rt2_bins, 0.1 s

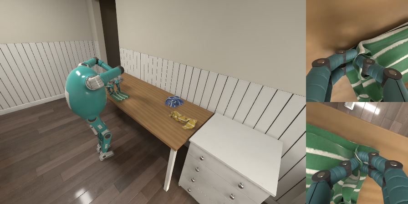R 283 190 839, -1 11 -99, -49 86 10, 0, tips 0 -5 143, 12 8 145, -12 9 146. L 413 223 841, 4 -27 -96, -25 -94 25, 0, tips 0 5 143, 12 -8 145, -12 -8 145. Base. Camera -240 -1352 1666, 54 66 -52, 79 -61 5

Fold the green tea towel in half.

0 131 120 128 129 128 126 255 128 128 128 128 128 128 128 128 128 132 120 128 128 128 126 255 128 128 128 128 128 128 128 128 128 126 133 130
